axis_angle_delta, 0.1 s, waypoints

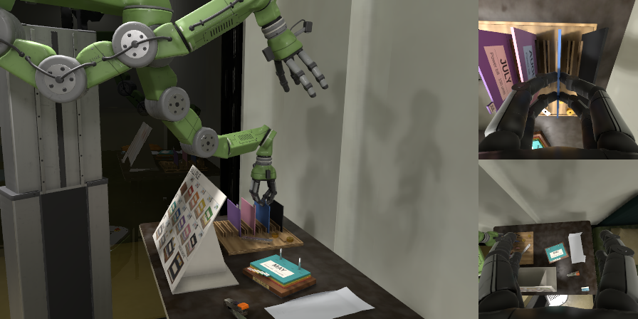R 465 405 563, 23 50 -83, 87 -48 -5, 126, tips 18 -74 147, 18 74 147, -18 74 147, -18 -74 147. L 117 684 114, 0 0 -100, 47 88 0, 0, tips 18 7 145, 18 -6 146, -18 -6 145, -18 7 145. Base. Camera 1063 -484 578, -66 72 -20, 73 68 2

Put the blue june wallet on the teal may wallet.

right position: 0.0 -0.1 0.0; thumb: 0.0 0.0 0.0; index: 0.0 0.0 0.0; middle: 0.0 0.0 0.0; ring: 0.0 0.0 0.0
left position: 2.1 -0.8 2.8; rotation: 0.24 -0.05 -0.97 0.6; gripper: 0.1; thumb: 0.0 -2.3 -1.5; index: 0.0 3.4 -2.4; middle: 0.0 3.4 -2.4; ring: 0.0 -3.3 -2.3
base: 0.0 0.0 0.0
